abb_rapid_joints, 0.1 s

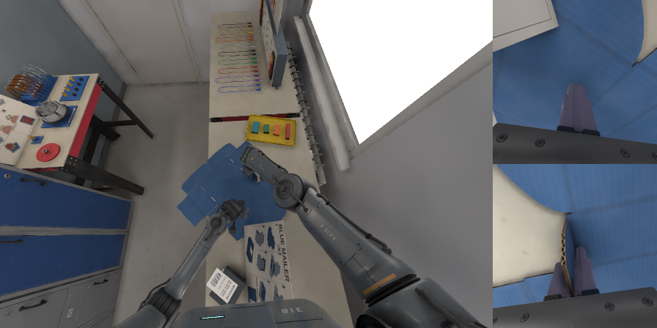R joints 59 -14 -139 18 -45 27 101, 526 -51 22, -5 5 -100, -68 73 7, 7. L joints -7 5 -33 92 -15 -71 24, 331 9 42, 13 -18 -98, 43 89 -11, 0. Torso joints 665. Base. Head -4 67. Camera 218 -4 924, 39 -3 -92, -7 -100 0
T_ROB_R: MoveAbsJ [59.2,-13.7,-138.6,17.6,-44.8,26.6,101.3], vmax, fine, tool0;
T_ROB_R: g_MoveTo 6.6;
T_ROB_L: MoveAbsJ [-7.2,5.2,-33.5,92.1,-15.2,-70.7,23.6], vmax, fine, tool0;
T_ROB_L: g_MoveTo 0.0;
Set_torso [665.5];
Set_base [0.0,0.0,0.0];
Set_head [-4.1,67.3];

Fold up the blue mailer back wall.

T_ROB_R: MoveAbsJ [59.1,-13.6,-138.2,17.6,-44.7,26.3,101.3], vmax, fine, tool0;
T_ROB_R: g_MoveTo 0.1;
T_ROB_L: MoveAbsJ [-7.5,5.2,-31.3,92.3,-21.8,-69.1,19.1], vmax, fine, tool0;
T_ROB_L: g_MoveTo 0.2;
